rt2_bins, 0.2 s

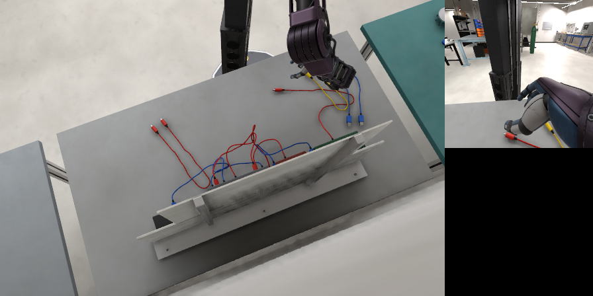R 124 -330 1029, -63 -7 -77, -11 99 0, 28, tips 13 11 104, 13 67 105, 6 36 62, -8 33 56, -18 32 50. Base. Camera -7 -968 2058, -6 30 -95, 99 15 -2

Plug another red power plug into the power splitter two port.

0 128 128 88 128 128 128 165 128 128 128 128 128 128 128 128 128 128 128 128 128 128 128 128 128 128
